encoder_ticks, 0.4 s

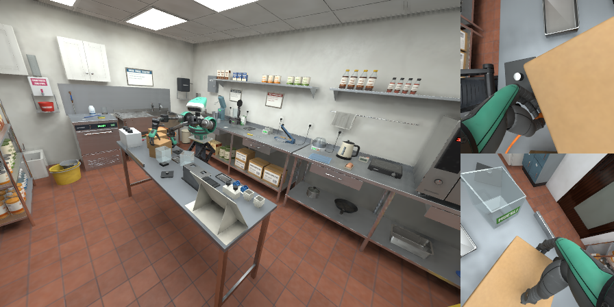R joints 100 17 -86 63 -98 81 -147, 602 -39 1036, -32 -8 -95, 92 23 -32, 89, tips 15 -6 124, 24 98 126, 6 98 125, -10 40 66, -21 39 60. L joints 115 6 -118 99 -73 64 20, 407 -84 915, 27 -53 -81, 36 -72 59, 5, tips 15 -34 125, 23 -56 125, 6 -51 126, -10 -40 66, -22 -39 59. Torso joints 272. Base. Camera 1564 1535 1679, -77 -50 -38, -57 81 9
3182,2238,1074,2762,927,2975,370,89,15,-6,124,24,98,126,6,98,125,-10,40,66,-21,39,60,3355,2121,706,3175,1219,2771,2281,5,15,-34,125,23,-56,125,6,-51,126,-10,-40,66,-22,-39,59,272,0,0,2048

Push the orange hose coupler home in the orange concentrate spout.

3181,2240,1073,2765,927,2974,372,90,15,-5,124,24,99,126,6,99,125,-10,40,66,-21,39,60,3355,2122,708,3170,1222,2775,2275,0,19,-72,106,20,-40,118,5,-33,115,-10,-40,61,-21,-40,56,272,0,0,2048
